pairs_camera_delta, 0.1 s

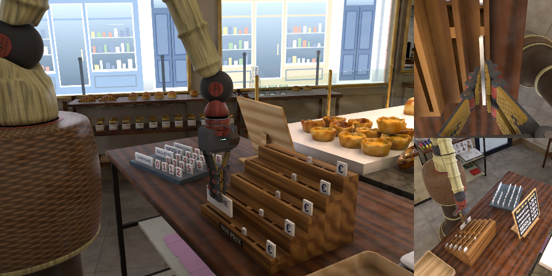R 32 144 948, 3 97 25, -88 15 -45, 5. Base. Camera 473, -2 -97 -25

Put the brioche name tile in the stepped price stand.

position x=-3 y=+3 z=+2 grip=-5 | base forward=+0 left=+0 turn_left=+0.0
